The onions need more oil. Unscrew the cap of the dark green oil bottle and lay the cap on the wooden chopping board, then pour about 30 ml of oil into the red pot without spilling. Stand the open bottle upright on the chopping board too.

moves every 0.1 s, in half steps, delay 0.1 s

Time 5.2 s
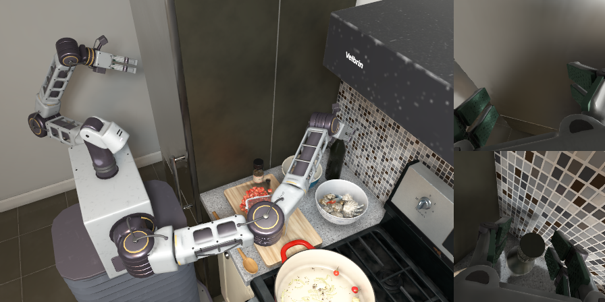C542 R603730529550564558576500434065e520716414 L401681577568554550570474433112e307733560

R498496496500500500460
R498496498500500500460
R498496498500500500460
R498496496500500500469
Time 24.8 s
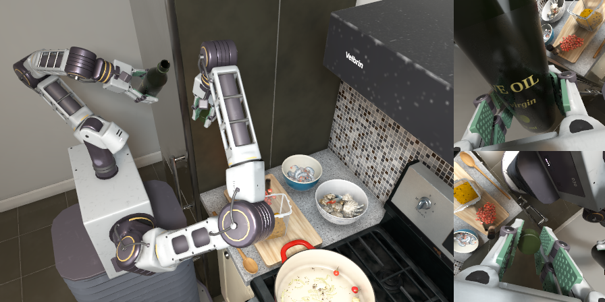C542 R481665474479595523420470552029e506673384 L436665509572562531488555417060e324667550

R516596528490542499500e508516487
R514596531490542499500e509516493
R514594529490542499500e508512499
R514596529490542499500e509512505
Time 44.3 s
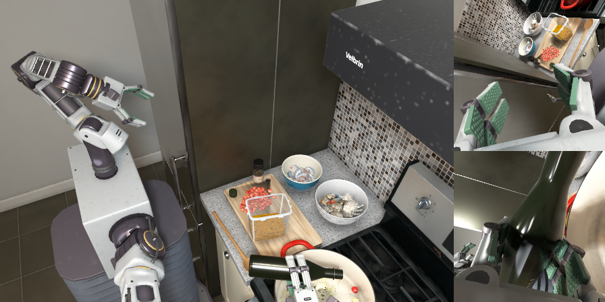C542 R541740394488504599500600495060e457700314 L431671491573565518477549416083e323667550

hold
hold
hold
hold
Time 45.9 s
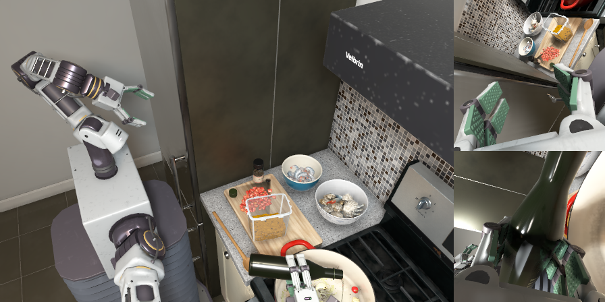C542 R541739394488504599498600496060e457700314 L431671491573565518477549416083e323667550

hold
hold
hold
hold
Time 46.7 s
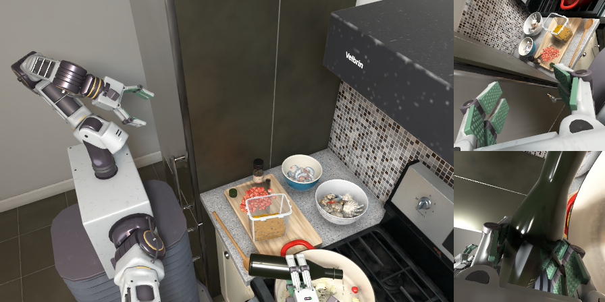C542 R541739394488504599498600496060e457700314 L431671491573565518477549416083e323667550

hold
R496494500500500502500
R496492500
R496492502500500502500
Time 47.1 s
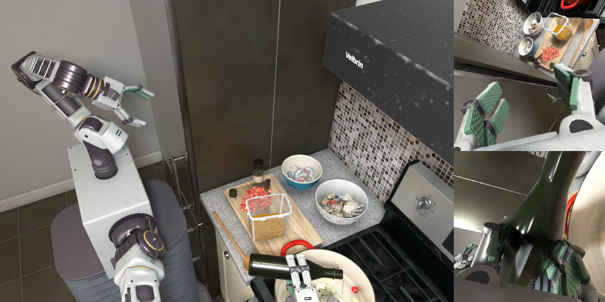C542 R541739394488504599498600496060e457700314 L431671491573565518477549416083e323667550

hold
hold
hold
hold
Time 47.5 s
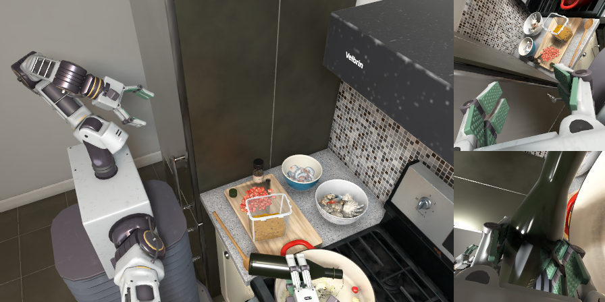C542 R541739394488504599497600496060e457700314 L431671491573565518477549416083e323667550

hold
hold
hold
hold
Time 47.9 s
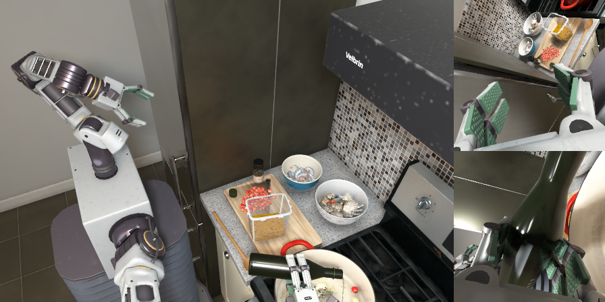C542 R541739394488504599497600496060e457700314 L431671491573565518477549416083e323667550

hold
hold
hold
hold
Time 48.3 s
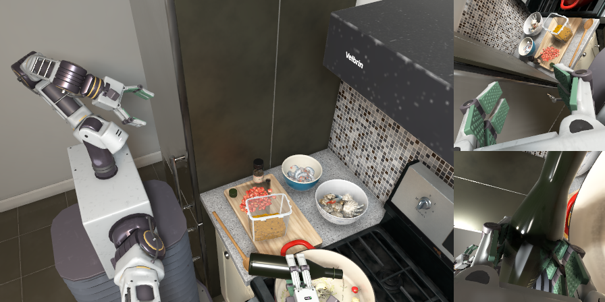C542 R541739394488504599497600496060e457700314 L431671491573565518477549416083e323667550

hold
hold
hold
hold
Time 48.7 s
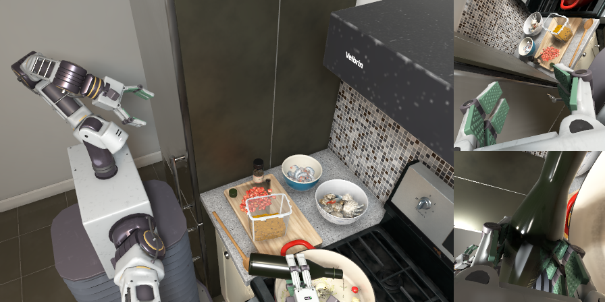C542 R541739394488504599497600496060e457700314 L431671491573565518477549416083e323667550

R498496500500500496500
R498498500499500492500
R500500500498500484500
R500500500497500476500
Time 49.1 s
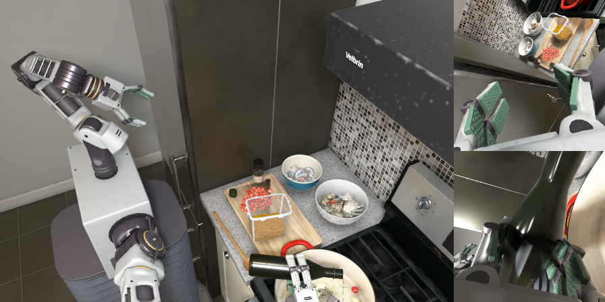C542 R541739394488505599500600495060e457700314 L431671491573565518477549416083e323667550

R502498500496500470500
R504490502496500466500
R508478501496500464500
R512464499496500464500
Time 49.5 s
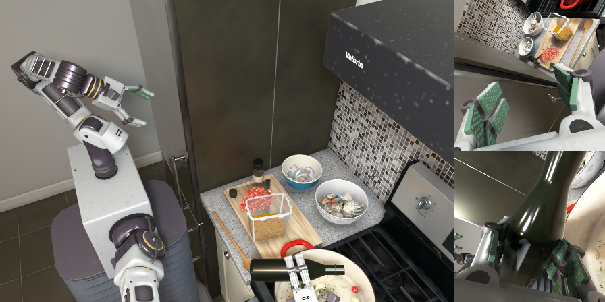C542 R542740394490510599522597493060e456701314 L431671491573566518477549416083e323667550

R516452498496500464500
R518444500496500466500
R518442500496500466500
R519442504496500464500
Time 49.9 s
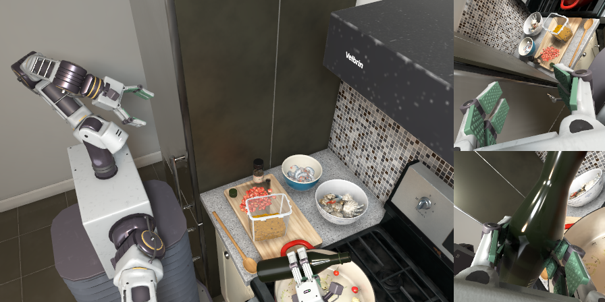C542 R546731393493516598548587489060e455700314 L431671491573565518477549416083e323667550

R520450516498498466500
R522458534500496466500
R525470557500492466500
R527480577502488468500
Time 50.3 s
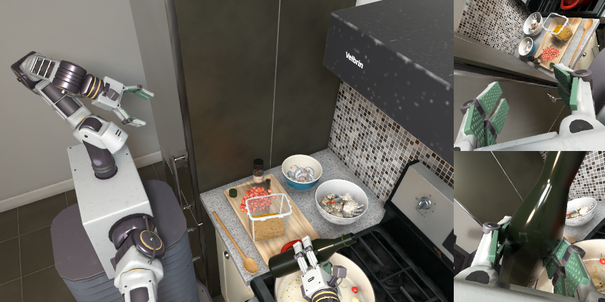C542 R551721397496520598570570488060e457703314 L431671491573565518477549416083e323667550

R529488591502486469500
R530492599504486469500
R526494600504486469500
R524496596502488469500
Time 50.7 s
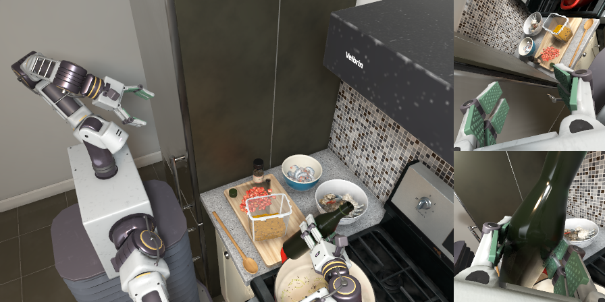C542 R559719415491521597586550497060e473716317 L431671491573566518477549416083e323667550

R517504591502488469500
R511516589504486469500
R506530584504484467500e555562554
R497542577502484468500
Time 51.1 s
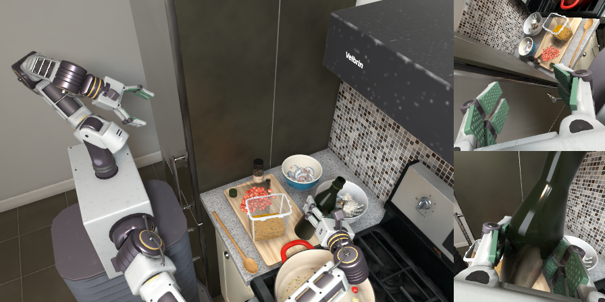C542 R564721435486522597596528507060e488731328 L431671491573565518477549416083e323667550

R492554567503486471500
R491560558501488476500
R489568542502492482500
R489572527501496488500
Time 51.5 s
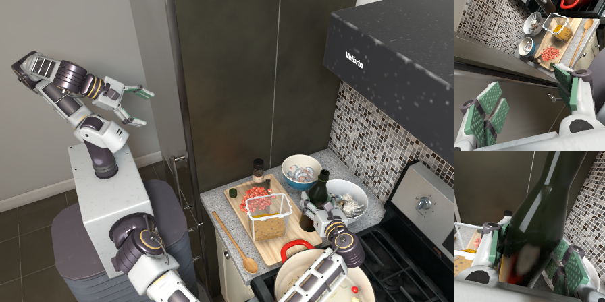C542 R564733450481524595598506518060e496741337 L431671492573565518477549416083e323666550

R490570513499498494500
R493562505
R494548501
R494532501
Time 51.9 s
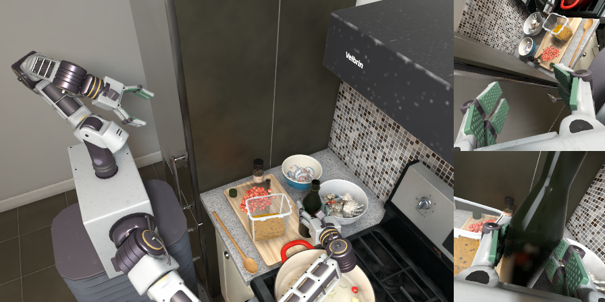C542 R563749454481525595598500520060e495747338 L431671491573565518477549416083e323666550

R496518500
R496510500
hold
hold
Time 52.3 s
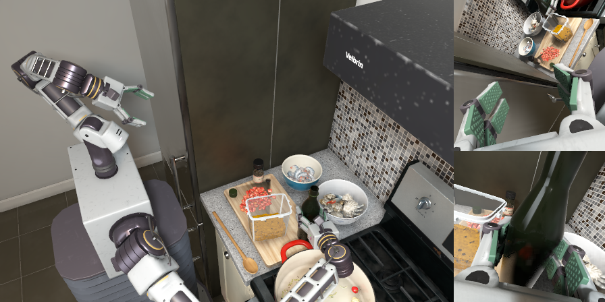C542 R563755454481525595598500520060e494748338 L430671491573565518477549416083e323666550

R498504500
hold
hold
hold
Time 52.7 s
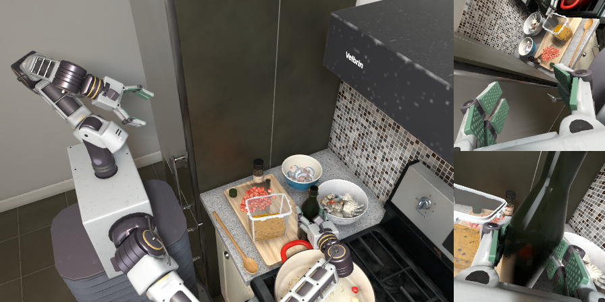C542 R563755454481525595598500520060e494748338 L430671491573565518477549416083e323666550

hold
hold
hold
hold
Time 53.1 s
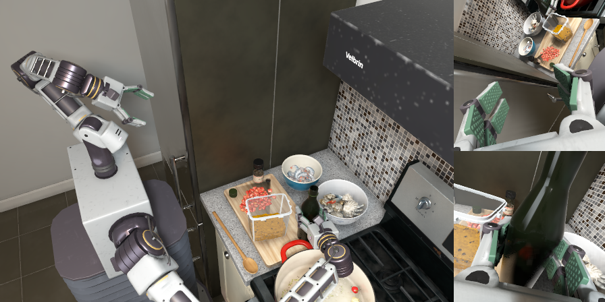C542 R563755454481525595598500520060e494748338 L430671492573565518477549416083e323666550

hold
hold
hold
hold
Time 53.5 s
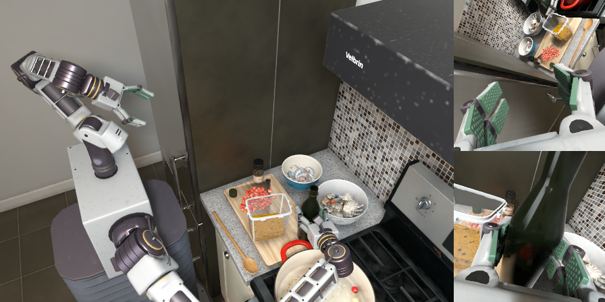C542 R563755454481525595598500520060e494748338 L430671491573565518477549416083e323666550

hold
hold
hold
hold
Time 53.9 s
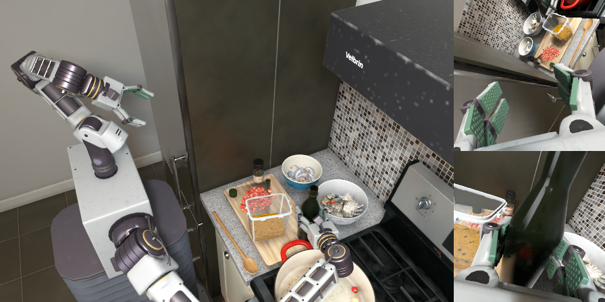C542 R563755454481525595598500520060e494748338 L430671491573565518477549416083e323666550

hold
hold
hold
hold
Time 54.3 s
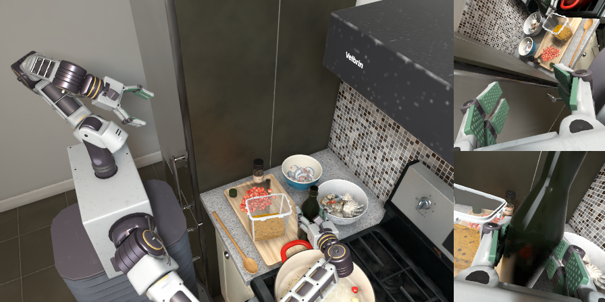C542 R563755454481525595598500520060e494748338 L430671491573565518477549416083e323666550

hold
hold
hold
hold
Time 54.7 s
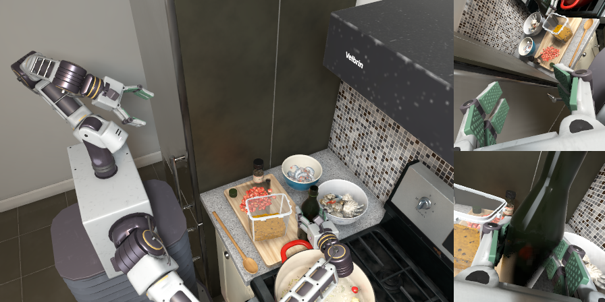C542 R563755454481525595598500520060e494748338 L430671491573565518477549416083e323666550

hold
hold
hold
hold
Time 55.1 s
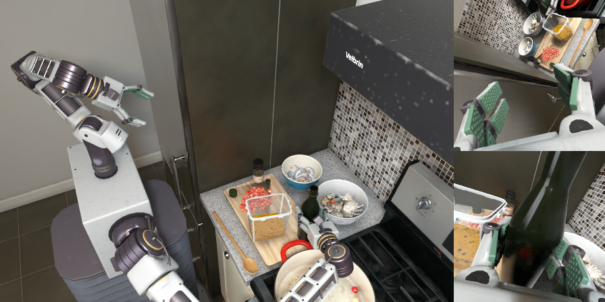C542 R563755454481525595598500520060e494748338 L430671491573565518477549416083e323666550

hold
hold
hold
hold
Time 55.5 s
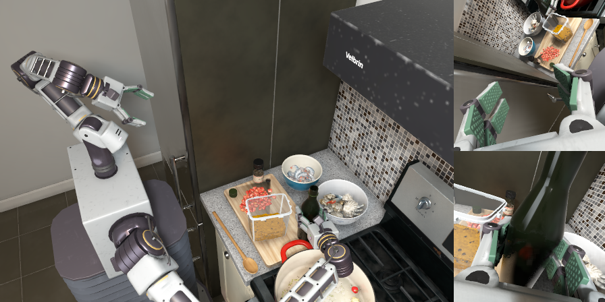C542 R563755454481525595598500520060e494748338 L430671491573565518477549416083e323666550

hold
hold
hold
hold
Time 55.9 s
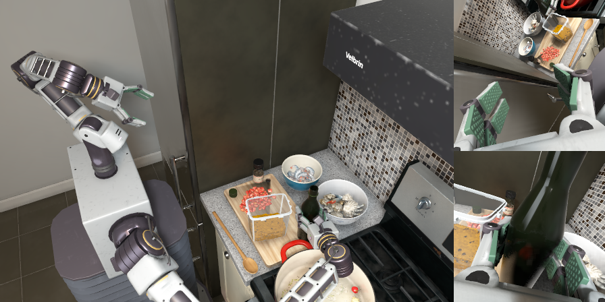C542 R563755454481525595598500520060e494748338 L430671491573565518477549416083e323666550

hold
hold
hold
hold
